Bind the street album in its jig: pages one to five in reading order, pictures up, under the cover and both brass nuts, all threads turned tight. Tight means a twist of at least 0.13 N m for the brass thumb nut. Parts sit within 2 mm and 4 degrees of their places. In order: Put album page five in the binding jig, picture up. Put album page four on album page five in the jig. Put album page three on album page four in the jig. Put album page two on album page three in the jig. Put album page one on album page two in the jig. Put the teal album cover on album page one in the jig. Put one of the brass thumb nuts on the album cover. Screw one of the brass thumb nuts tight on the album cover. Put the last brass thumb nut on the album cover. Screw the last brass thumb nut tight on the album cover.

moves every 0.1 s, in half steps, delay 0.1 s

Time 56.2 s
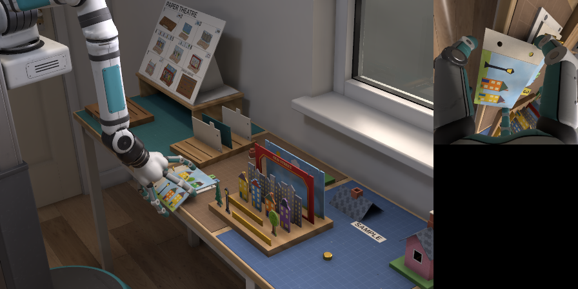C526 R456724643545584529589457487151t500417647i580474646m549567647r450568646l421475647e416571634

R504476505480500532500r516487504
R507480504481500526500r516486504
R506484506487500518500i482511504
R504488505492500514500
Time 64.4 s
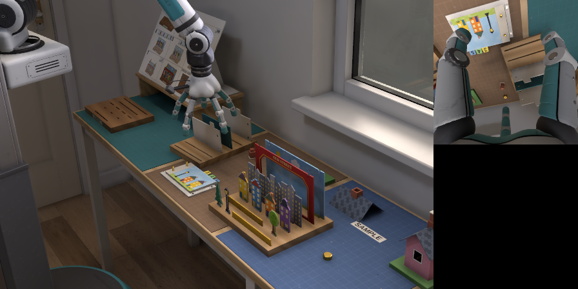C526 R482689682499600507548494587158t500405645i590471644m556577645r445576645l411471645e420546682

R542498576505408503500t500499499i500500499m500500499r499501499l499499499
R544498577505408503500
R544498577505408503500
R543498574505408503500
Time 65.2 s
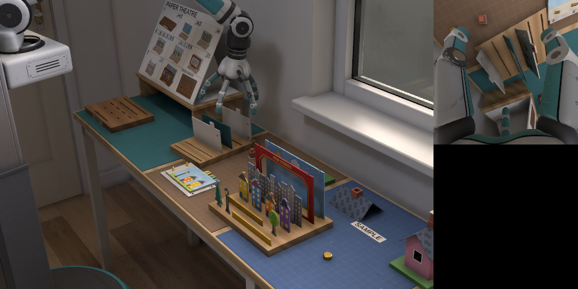C526 R503688717483598499417486554158t500405644i590471644m556577644r444577644l410470644e432570703

R529498551500418504500
R524498545498438503500
R516498531499462502500
R506498513500484500500
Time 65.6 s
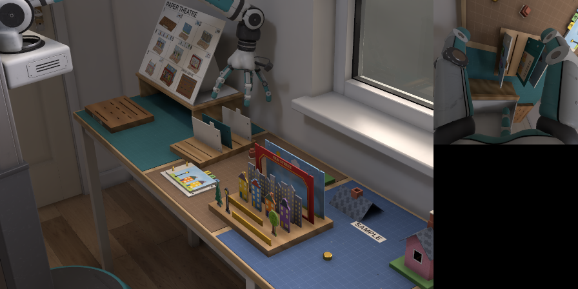C526 R509688728483598488402483502158t500404644i590471644m556577644r444577644l410470644e433580710

hold
hold
hold
R500522500
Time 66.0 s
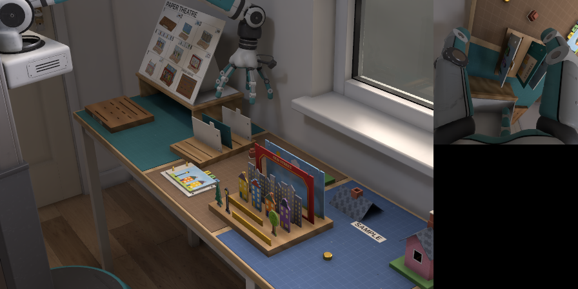C526 R510688728483598487402483499158t500404644i590471644m556577644r444577644l410470644e433580710

R499546502
R499556502
R499550502
R498548499
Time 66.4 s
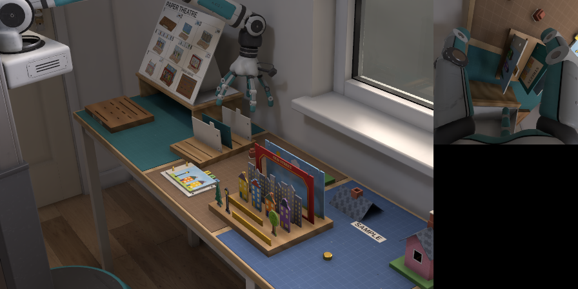C526 R510698729483598487402482499158t500404644i590471644m556577644r444577644l410470644e435590711

R498542499t500503501r501498501
R497532498t500502501r500499500
R497522498t500505502i497501501m497496502r504495502l504502502
R498510499t500500501i501499500m500500501r501500500l500501500
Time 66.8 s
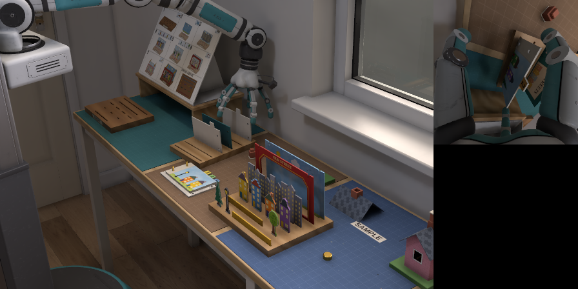C526 R510706729483598487402482499158t500406644i590471644m556577644r445576644l410470644e435595711

Rt500500501i499500501m499499501r500500501l502501501
Rt500502501i497501502m498497502r502498502l504501502
Rt500501500i500500501m499498501r503495502l499499500
Rt500503501i498501501m497496501r503496501l501500501
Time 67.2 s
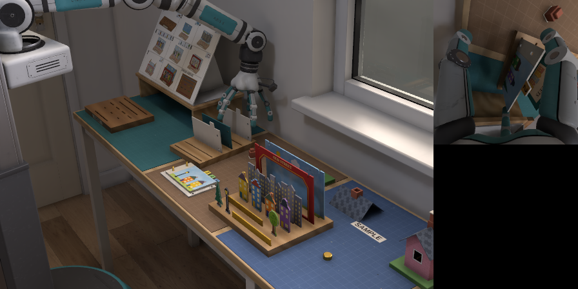C526 R510708729483598488402483499158t500409646i588471645m554574646r447574646l413472645e435597711

Rt500504500i495502501r502496500l504501501
Rt500504501i494502502m497497501r503496500l508503502
Ri496501501m497496500
Rt500503500r500501500l505502500
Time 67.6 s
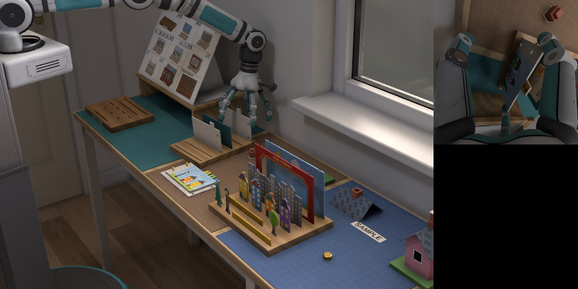C526 R510708729483598488402483499157t500413647i584473646m551571647r450569646l418473647e435597711

Rt500504500i499500500r500501500
hold
Rt500501501i494502502m497496502r505494502l504501502
Rt500503502i490504504m495492503r507490503l508502503
Ri490504503m495493502
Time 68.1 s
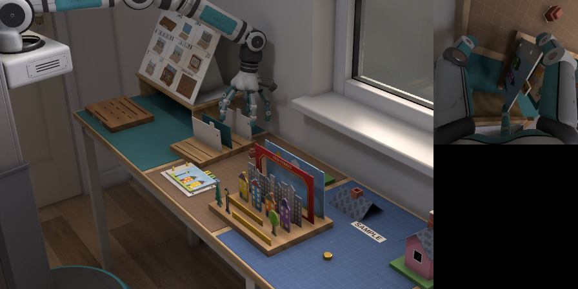C526 R510708729483598488402483499150t500417647i583473646m548566647r450569646l423475647e435597711

R498490499
R497484501
hold
hold
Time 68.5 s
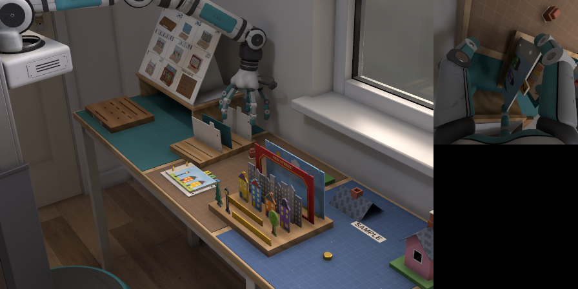C526 R510706729483598488402483499143t500419649i581472647m544560649r449567647l429477649e435595711

Rt500498498i498502500m505507498r503500500l492498497
hold
R498494499i497503499r504499500
R498482499i496503500
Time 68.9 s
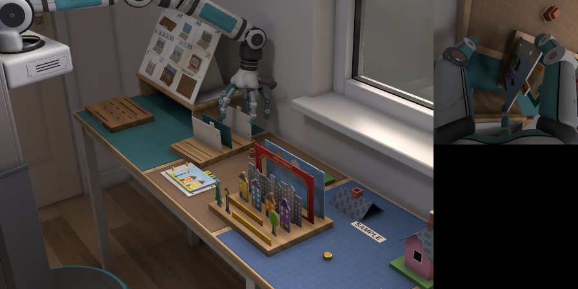C526 R510706729483598488402483499150t500418647i581473646m548565647r449569646l423475647e435595711

R497464498i496503501r504497501
R497436498i495504502r504497502
R498412499r505496502
R498402499i494504502
